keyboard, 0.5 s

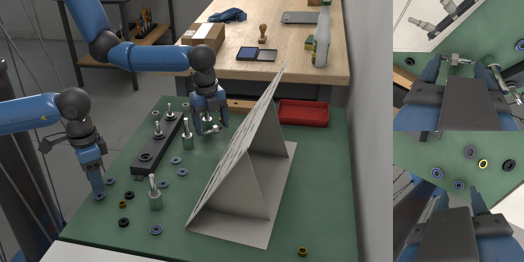R -298 613 749, 0 100 1, 45 1 -89, 50. L 5 617 982, 7 100 2, -95 7 -32, 75. Base. Camera 669, -4 54 84, 100 7 0

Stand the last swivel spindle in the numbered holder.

L> a7 f1 s37 k2 q20 j3 x10
